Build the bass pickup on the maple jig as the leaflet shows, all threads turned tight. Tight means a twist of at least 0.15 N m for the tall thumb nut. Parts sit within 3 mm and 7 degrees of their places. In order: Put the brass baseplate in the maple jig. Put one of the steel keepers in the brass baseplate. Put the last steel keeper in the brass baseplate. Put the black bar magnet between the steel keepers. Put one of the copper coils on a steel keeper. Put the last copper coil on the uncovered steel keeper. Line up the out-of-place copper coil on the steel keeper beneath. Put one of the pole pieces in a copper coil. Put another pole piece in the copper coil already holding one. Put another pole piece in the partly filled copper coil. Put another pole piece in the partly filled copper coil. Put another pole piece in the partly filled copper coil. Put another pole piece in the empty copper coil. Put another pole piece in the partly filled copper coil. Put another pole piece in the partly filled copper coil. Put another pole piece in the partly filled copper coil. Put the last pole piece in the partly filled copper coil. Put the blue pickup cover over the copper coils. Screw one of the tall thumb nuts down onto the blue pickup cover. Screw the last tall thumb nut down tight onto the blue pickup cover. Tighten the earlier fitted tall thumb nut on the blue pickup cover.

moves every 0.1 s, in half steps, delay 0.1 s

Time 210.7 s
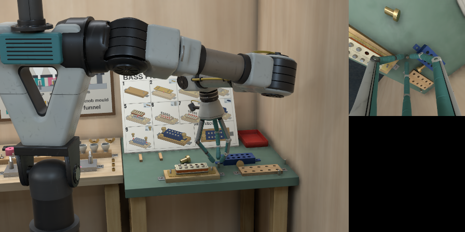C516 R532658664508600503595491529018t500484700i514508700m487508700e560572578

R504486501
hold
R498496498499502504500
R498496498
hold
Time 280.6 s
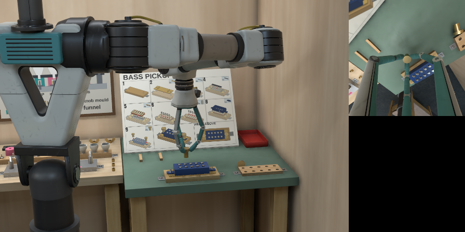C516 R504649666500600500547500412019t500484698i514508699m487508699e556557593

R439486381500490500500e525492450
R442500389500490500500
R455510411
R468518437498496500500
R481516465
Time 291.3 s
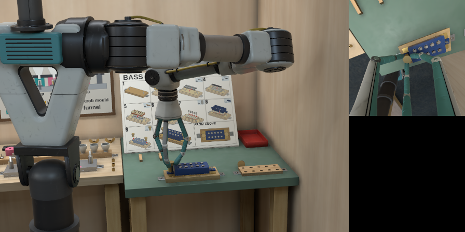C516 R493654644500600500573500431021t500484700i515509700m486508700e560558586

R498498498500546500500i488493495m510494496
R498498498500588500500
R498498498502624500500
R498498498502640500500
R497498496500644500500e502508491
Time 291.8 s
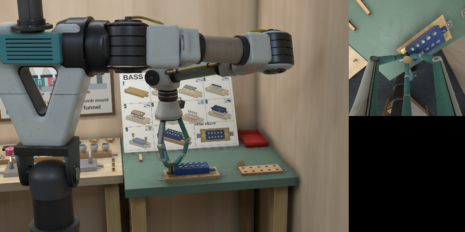C516 R493654644500600500534500406020t500484699i515508699m486508699e560560586

R498498498500646500500t500510496i486492494m511493495
R498498498500646500500t500511496i484491494m513492495
R498498498500648500500t500513495i483491493m514491493
R497496496500648500500m514491494
R497496496500648500500e502508491
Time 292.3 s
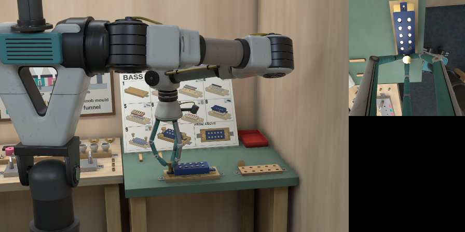C516 R493654644500600500438500422019t500484699i514508699m486508699e560563585

R497496496500646500500
R498496498500646500500
R498496498500646500500
R498496498500648500500e501508494
R496496499500648500500t500511497i486491495m514492495
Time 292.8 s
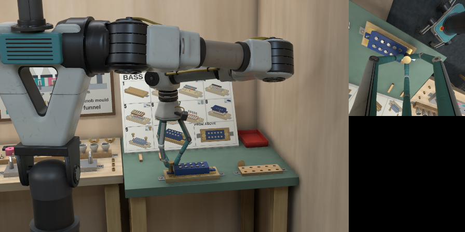C516 R493654644500600500402500521019t500484698i514508699m486508699e560565584

R496496499500648500500t500512496i485489493m515491494
R498496498500646500500
R497498496500646500500i484490494e500508492
R497498496500646500500t500511497i487492495m512493496
R497496496500646500500t500509497i489493495m510494496
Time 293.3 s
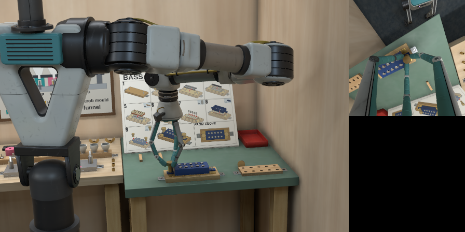C516 R493654644500600500467500594019t500484699i514508699m486508699e559567583

R498498498500648500500t500510497i487492495m512492496
R498496498500648500500t500512496i485490494m514491494e501506494
R496498499500648498500i484490493m515490494
R498496498500646498500
R498498498502646500500
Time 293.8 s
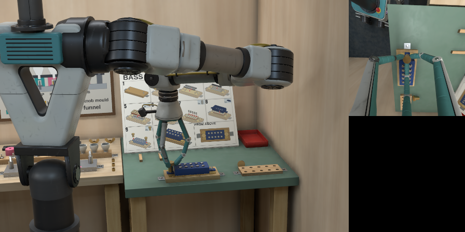C516 R493655644500600500554500584019t500484698i514508699m486508699e559569583

R498496498502646500500i484490494
R497496496502648500500t500511497i486491495m513492495e500512490
R498498498500640500500t500512496i484490494m514491494
R498498498500602500500
R498498498500558500500
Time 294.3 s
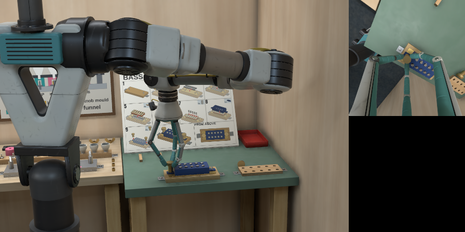C516 R493655644500600500600500494019t500484698i514508699m486508699e559572582

Rt500508498i489493496m509493497
hold
hold
hold
Rt500504499i494496498m505497498
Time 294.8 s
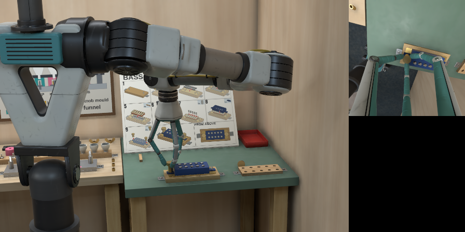C516 R493655644500600500599500484023t500483699i516509700m485509699e559572582

Rt500501500i500500501m501500500
Rt500499500i501500500m499500500
Rt500498500i501501500m498501500
R498498498t500498500i502501499m498501500
Rt500497500m498501500
Ri503502500m497501500
Rt500497500m497501500
Rm498501500
hold
R498496498500476500500
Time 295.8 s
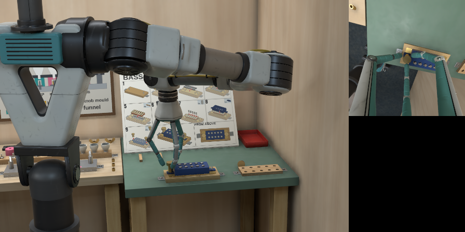C516 R493655644500600500599500484032t500478699i519511699m481511699e559572582

R498494498500434500500t500499500
R498494498500392500500e504480501
R498494498500368500500
R498496498500358500500
R497496496500354500500
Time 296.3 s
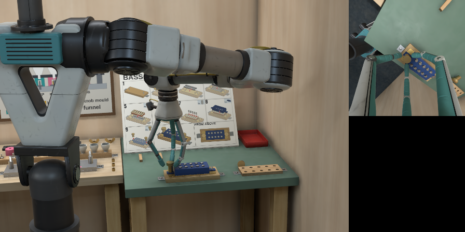C516 R493654644500600500583500556032t500477699i519511699m481511699e559570582

R498498498500354500500
R498498498500352500500
R498498498500354500500e504484499
R498498498500352500500
R498496498500354500500
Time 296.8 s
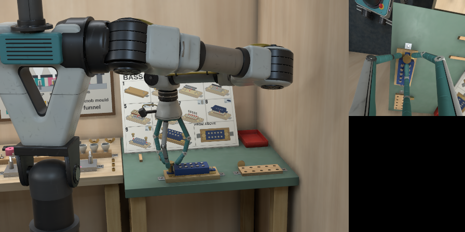C516 R493654644500600500495500600032t500477699i519511699m481511699e559568583

R498498498500354500500
R498496498500354500500e502484502
R498498498500352498500
R498498498500352498500
R498498498500352500500
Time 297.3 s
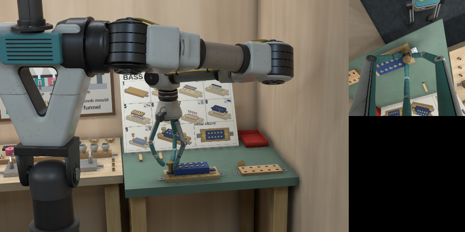C516 R493654644500600500418500557032t500477699i519511699m481511699e559565584

R498496498500354500500
R498496498500354500500e504486497
R498498498500354500500
R496498499500354500500
R498498498500354500500e502486500
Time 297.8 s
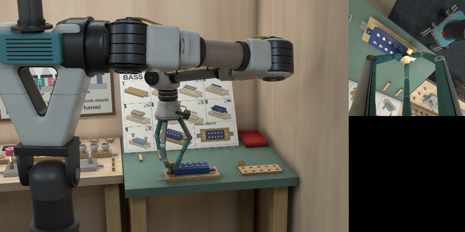C516 R493654644500600500412500452032t500477699i519511699m481511699e560563584

R497498496500354498500
R498498498500352500500
R498498498500352500500
R498498498500352500500e502486500
R498498498500354500500
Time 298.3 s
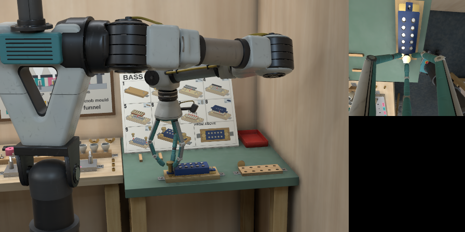C516 R493654644500600500485500401032t500477699i519511699m481511699e560561585

R498496498500354500500
R498496498500354500500
R498496498500378500500
R498498498500420500500e502492498
hold
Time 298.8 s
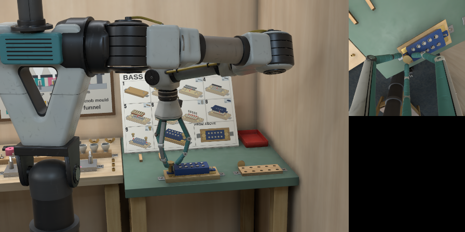C516 R493654644500600500568500427032t500477699i519511699m481511699e560559586

hold
hold
hold
Rt500502500i498499500m502499500
Rt500507500i493496500m507496500
Rt500511500i490494500m510495500
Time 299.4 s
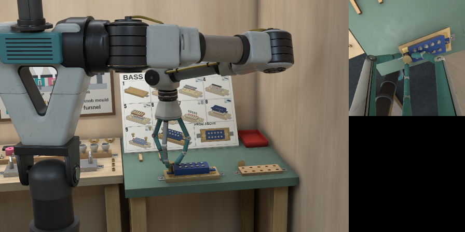C516 R493654644500600500572500431027t500480699i517510699m483510699e559559586

Rt500511500i490495500m510495500
Rt500501499i496498498m503498498
Rt500505497i489494495m510494495
Rt500511495i483490492m516490492
Ri482491492
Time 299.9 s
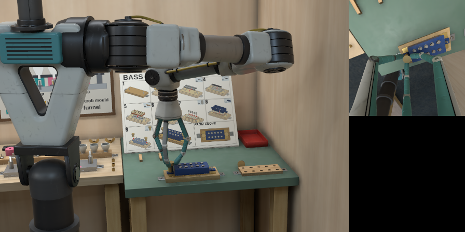C516 R493654644500600500572500431020t500483699i515508699m486508699e559559586

R498496498502508500500i483491493
R498496498502544500500t500511496
R498496498502588500500
R498496498500622500500t500509497i486493495m513493495e503504493
R498496498500640500500t500507498i489494496m511494496
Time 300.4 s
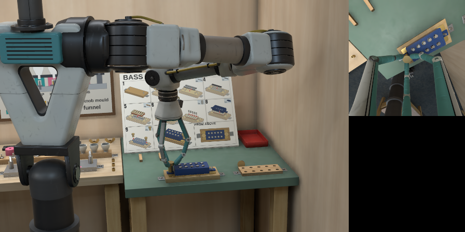C516 R493654644500600500543500409020t500484699i514508699m486508699e560560586

R498496498500646500500
R498498498500646500500
R498498498500646500500t500509497i486493495m512493495
R498498498500646500500t500510496i485493494m514492494e502508491
R498496498500648500500t500512496i483492493m516491493
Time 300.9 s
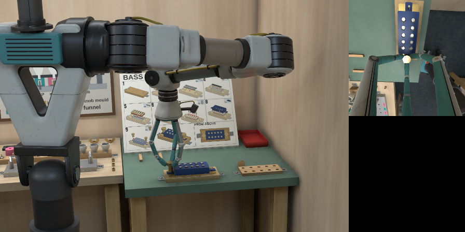C516 R493654644500600500438500421020t500484698i514508699m486508699e560562585

R497496496500648500500t500510497i485492494m514492495
R497496496500648500500t500511497i483491494m516491494
R497496496500646500500
R497498496500646500500e501508494
R498496498500646498500t500509497i487493495m514493495
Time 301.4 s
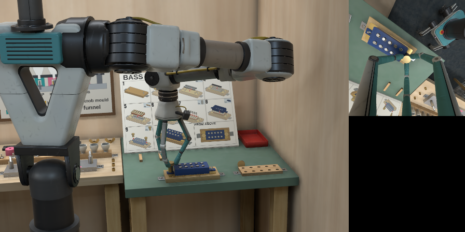C516 R493654644500600500400500501019t500483698i514508699m486507699e560564584

R497498496500648500500t500511497i485492494m515492494
R497498496500648500500i484491494m516491494
R497496496500648500500
R497496496500646500500e500510492
R497498496500646500500
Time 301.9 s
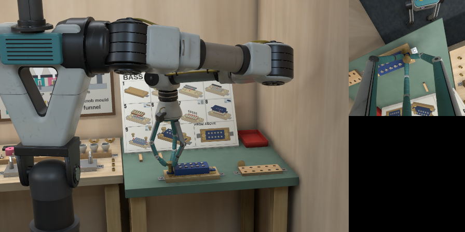C516 R493654644500600500449500586019t500484698i514508699m486508699e559567583

R497498496500646500500
R497498496500646500500e501506494
R496498499500648500500
R496498499500648500500
R495498497500648500500
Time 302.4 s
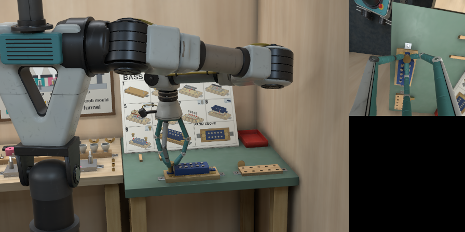C516 R493654644500600500555500584019t500484698i514508699m486508699e559569583

R497496496502646500500
R497498496500646500500e500508492
R498498498500646500500
R498498498500640500500
R496498499500602500500
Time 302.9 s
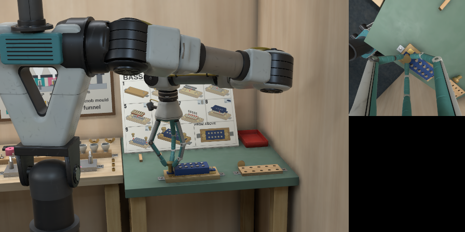C516 R493654644500600500600500509019t500484698i514508699m486508699e559571582

R498498498500558500500
hold
hold
hold
hold
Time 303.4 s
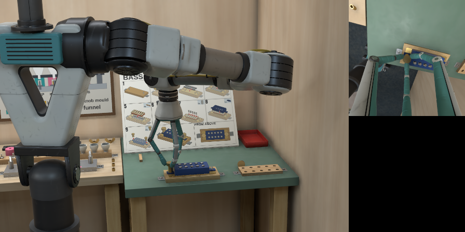C516 R493654644500600500599500484022t500483699i515509700m485508699e559572582

Rt500505498i492495497m508495497
Rt500501500i500500501m501500500
Rt500499500i501500500m499501500
Rt500498500i501501500m499501500
R498498498t500498500i501501499m498501500
Rt500497500i502501500m498501500
Rt500498500i502501500m497501500
Rt500498500i503502500m497501500
Rt500498500m498501500
Rt500498501m499501500
R498496498502476498500
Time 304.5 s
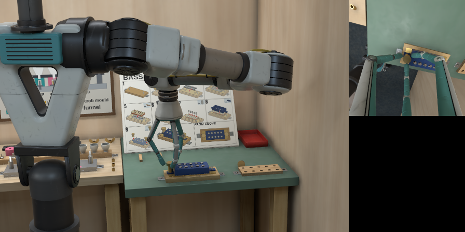C516 R493654644500600500599500484032t500478699i519512699m481511699e559572582

R495496497502434498500
R495496497500392498500e504484501
R496498499500368500500
R498498498500358500500
R500498498500354500500
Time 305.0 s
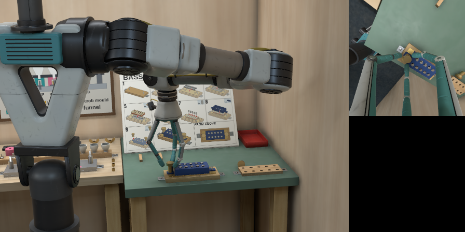C516 R493654644501600500592499539033t500477700i520512699m480511699e559570582

R498496498500354500500
R498496498500354500500e502482502
R498498498500354498500
R498498498500352498500
R498498498500352498500
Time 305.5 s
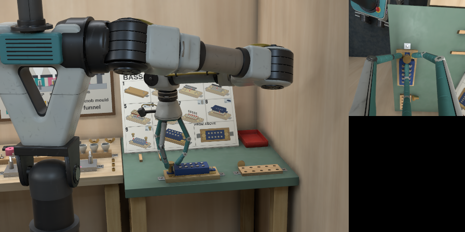C516 R493654644500600501506499600033t500477700i520512699m481511699e559568583

R498498498498352498500
R498498498498354498500e502486502
R498498498498354500500
R498498498500354500500
R498496498500354500500
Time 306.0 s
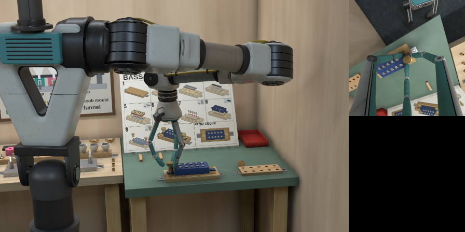C516 R493654644500600500418500557033t500477700i520512699m481511699e559566584

R498498498500354498500e502484502
R498496498500354498500
R498498498500352498500
R498498498500352500500
R498498498500352500500
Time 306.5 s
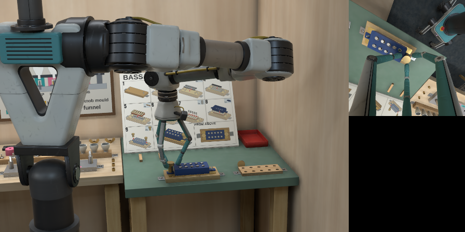C516 R493654644500600500408501461033t500477700i520512699m481511699e560563585

R498496498500354500500e502484500
R498496498500354498500
R498496498500354498500
R498498498500354498500
R498498498500354500500
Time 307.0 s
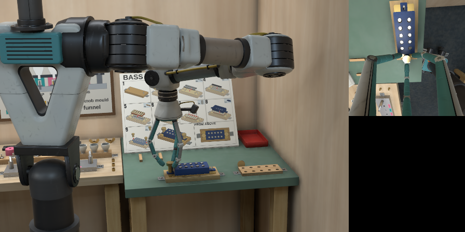C516 R493654644501600500485501401033t500477700i520512699m481511699e560561585

R498498498500354500500e502484500
R498498498498352500500
R498498498500376498500
R498498498500420498500
hold
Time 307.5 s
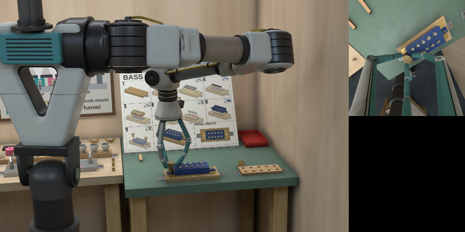C516 R493654644501600500568500427033t500477700i520512699m481511699e559558586

hold
hold
hold
Rt500503500i498498500m502499500
Rt500509500i493496500m507496500
Rt500512500i490494500m510494500
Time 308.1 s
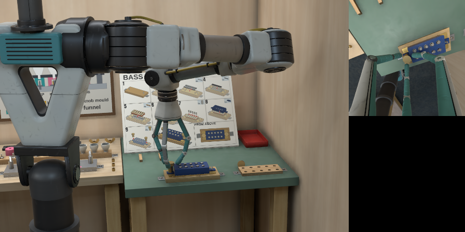C516 R493654644501600500572500431030t500479700i519511699m482511699e559558586

Rt500507500i494497500m506497500
R497498496t500504497i495497497m505497497
Rt500509495i488493494m511493494
R497498496500508500500t500513494i483490492m516491492
R498496498500548500500m514492494
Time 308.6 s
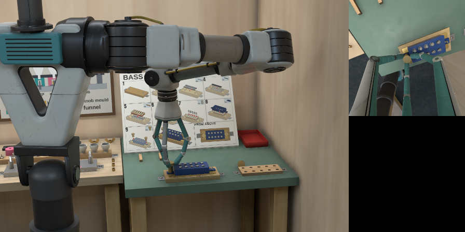C516 R493654644501600500572500430020t500484699i515508699m486508699e559558586

R498496498500596502500i484491494
R498496498500632502500
R498496498502650500500e502510491
R498496498500654500500
R498496498500658500500
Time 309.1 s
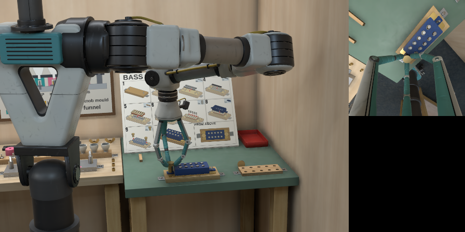C516 R493654644500600500509500400020t500484699i515508699m486508698e560561586

R497496496500658500500
R497496496502658500500e502508491
R497496496502658500500
R497496496502658500500
R497496496500658500500
